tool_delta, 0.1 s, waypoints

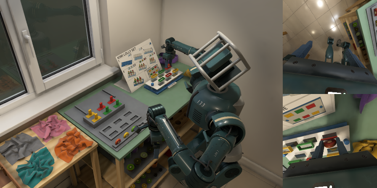R 225 1028 1761, 0 100 0, 68 0 73, 40. L 66 887 778, 0 100 0, -7 0 100, 110. Base. Camera 1136, 0 60 80, 100 0 0

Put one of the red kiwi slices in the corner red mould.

R500500500500500500504 L500500500 B500500500
